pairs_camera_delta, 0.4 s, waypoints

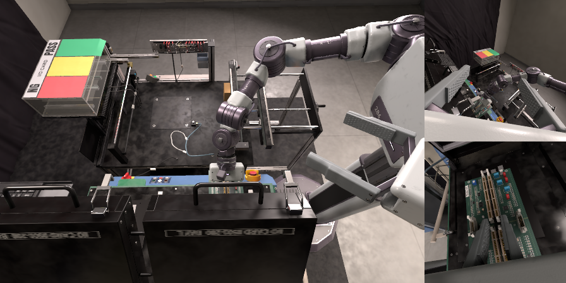R 51 212 786, 3 98 18, -100 3 0, 22. L 189 -3 353, -68 -45 57, 72 -57 40, 104. Camera 1264, -1 -46 -89

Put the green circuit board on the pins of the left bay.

R: position x=-18 y=+85 z=-27 rotation rx=-0.3 ry=+0.0 rz=+0.6 grip=-22 | L: position x=+0 y=+0 z=+0 rotation rx=+0.0 ry=+0.0 rz=+0.1
